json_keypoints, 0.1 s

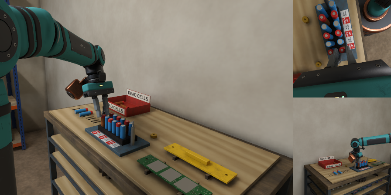R 570 -5 94, -21 -27 -94, -79 62 0, 25. Base. Camera -169 -297 377, 95 16 -26, 18 -98 5
{"arm": {"points": [595.6, 28.0, 206.5, 587.6, -18.7, 94.0, 552.5, 9.0, 93.9]}, "base": [0.0, 0.0, 0.000]}

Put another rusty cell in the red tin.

{"arm": {"points": [595.7, 27.8, 198.5, 588.0, -18.8, 85.9, 552.8, 8.8, 85.8]}, "base": [0.0, 0.1, 0.000]}
